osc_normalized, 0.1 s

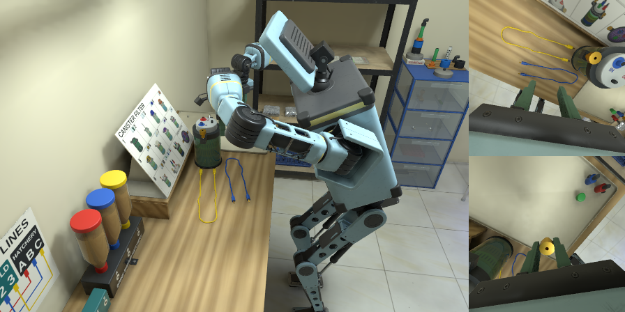R 395 -354 187, 0 0 -100, -78 -63 0, 26. L 456 16 271, -1 0 -100, 16 -99 0, 44. Base. Camera 354 1196 977, 4 -82 -57, -100 -5 0

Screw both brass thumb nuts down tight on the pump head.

[0.098, 0.081, 0.062, 0.002, -0.002, 0.281, 0.75, 0.056, -0.049, -0.005, -0.003, -0.001, 0.269, 0.20, 0.000, 0.000, 0.000]
